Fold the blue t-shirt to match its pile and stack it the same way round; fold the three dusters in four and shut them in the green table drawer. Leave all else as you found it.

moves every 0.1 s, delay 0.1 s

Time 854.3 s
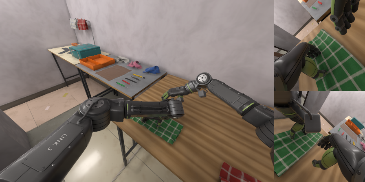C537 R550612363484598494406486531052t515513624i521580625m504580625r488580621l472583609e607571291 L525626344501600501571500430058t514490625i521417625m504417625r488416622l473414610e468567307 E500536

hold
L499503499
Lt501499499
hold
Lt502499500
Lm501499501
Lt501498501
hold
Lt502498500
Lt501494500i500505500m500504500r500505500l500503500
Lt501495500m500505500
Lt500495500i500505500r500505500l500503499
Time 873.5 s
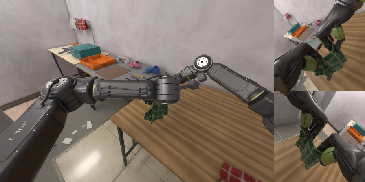C537 R536586352484598490404487526000t517533624i521548625m505546624r488547621l472549609e607560292 L524583340509598519523516404000t516461625i522448626m503451626r488453622l472451609e448549310 E500536

L498490497e499488498
R499496499 L498496499499500500500e499495499
hold
hold
hold
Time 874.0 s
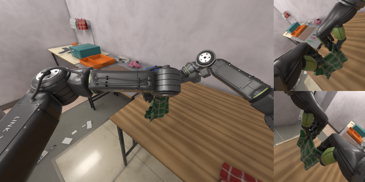C537 R536583351484598489404487525000t517533624i521549625m505545624r488547621l472549609e608558292 L524580340510598516523514404000t516461625i522448626m503451626r488453622l472451609e447541309 E500536

hold
hold
L499499499
hold
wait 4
R495499496500502500500 L494499497500503499500
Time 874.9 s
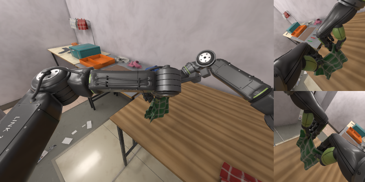C537 R536583351484598489404487525000t517533624i521548625m505545624r488547621l472549609e607558292 L524580340510598516523514404000t516461625i522448626m503451626r488453622l472451609e448541309 E500536

R490499491500506500500 L488499494500507499500
R484500486500509500500 L481499491501510500500
R480499483500512500500 L477500490501512500500
R478499482501513501500 L475500489500514499500
R478500482501513501500 L475500489500514499500
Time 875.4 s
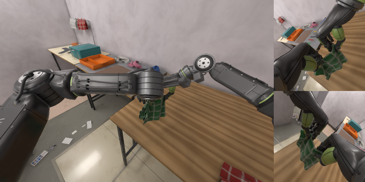C537 R529583345482598492409487540000t517533624i521548625m505546624r488547621l472549609e610558289 L516580336513598516508515401000t516461625i522448626m503451626r488453622l472451609e436542308 E500536

R478500482500513501500 L475499489500514500500
R478500482500513501500e503492497 L476499489500514500500
R478500481500513501500e502490498 L476500489500514500500
R478500481500513501500 L475500489501514499500
R478500482500513500500 L475500489500514499500
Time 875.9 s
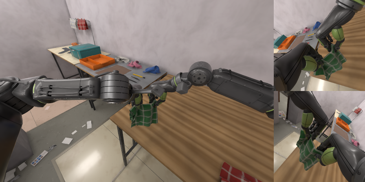C537 R518583336480598498422485560000t516533624i521548625m505546624r488547621l472549609e613554287 L504580331517598512482515403000t516461625i522448626m503451626r488453622l472451609e416546303 E500536

R478500482500513500500 L476500490500514500500
R478500482500514501500 L476499490500514500500
R478500482500514501500 L476499489500514499500e466505475
R478500482500513501500 L476500489500514499500
R478500482500513501500 L475500490501514500500
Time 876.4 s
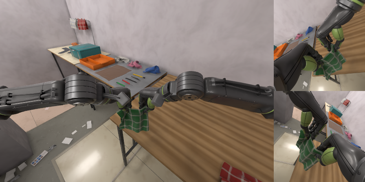C537 R506584327479598503439484578000t516533624i521548625m505546624r488547621l472549609e608551291 L492580326521598508458516411000t516461625i522448626m503451626r488453622l472451609e396550292 E500536

R478500482500513500500 L475500490500514500500
R479499483500513500500 L476500490500513500500
R483500486500511501500 L480500492500511500500
R488500489500508501500i496476487 L486499494500508500500
R495500494 L493499497500504500500
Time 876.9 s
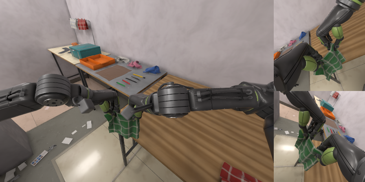C537 R496584319479597509458483589000t516533624i522549625m505546624r488547621l472549609e596547300 L481581321522597504439517423000t516461625i522447626m503451626r488453622l472451609e383554278 E500536

R499500497
hold
hold
hold
hold
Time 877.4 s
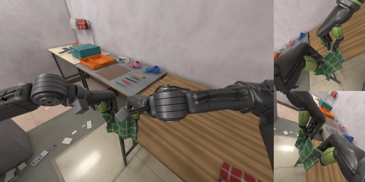C537 R495584318479597509459483590000t516533624i522549625m505546624r488547621l472549609e592547302 L480581321523597503437517424000t516461625i522447626m503451626r488453622l472451609e382554276 E500536

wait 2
B500500499
B500500496
B501500491
B501501485
B501502479
B501502474
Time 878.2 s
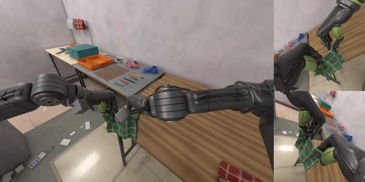C537 R495584318479597509459483590000t516533624i522549625m505546624r488547621l472549609e592547302 L480581321523597503437517424000t516461625i522447626m503451626r488453622l472451609e381554276 E500536

B501502470
B501502465
B501502460
B501502456
B502503452
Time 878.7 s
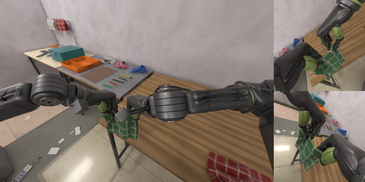C537 R495584318479597509459483590000t516533623i522549625m505546624r488547621l472549609e592547301 L480581320523597503437517424000t516461625i522447626m503451626r488453622l472451609e381554276 E500536

B502504447
B502504443
B502503439
B503503435
B503504432
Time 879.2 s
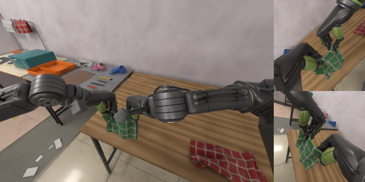C537 R494584318479597509460483590000t516533623i522549625m505546624r488547621l472549609e591547301 L479581320523597503437517424000t516461625i522447626m503451626r488453622l472451609e380554274 E500536

B502505429
B501505427
B501505424
B502505421
B501506418
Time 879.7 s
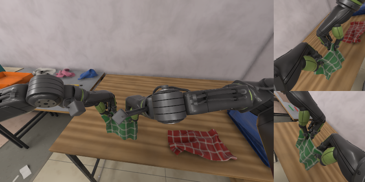C537 R494584317479597509459483590000t516533623i522549625m505546624r488547621l472549609e590546300 L478581319523597503437517424000t516461625i522447626m503451626r488453622l472451609e379554273 E500536

R504499497500500500500 B501506416
L503498495 B501505416
B502505415
B503505414
B504506413
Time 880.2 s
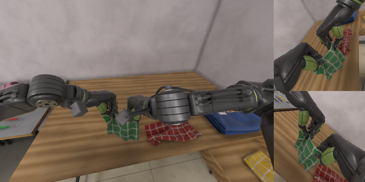C537 R497583317480597510459482590000t516533623i522549625m505546624r488547621l472549609e596546301 L481580319523597504437518425000t517461625i522447626m503451626r488453622l472451609e384554275 E500536

B504506413
B503506412
B503505413
B503505413
B503506415
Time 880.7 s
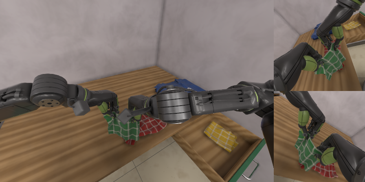C537 R497584317479597509460483590000t516533623i522549625m505546624r488547621l472549609e596547299 L481581319523597503437517424000t517461625i522447627m503451626r488453622l472451609e384554275 E500536

R502501500 B503506415
B503506417
B503505419
B503505422
B502505423
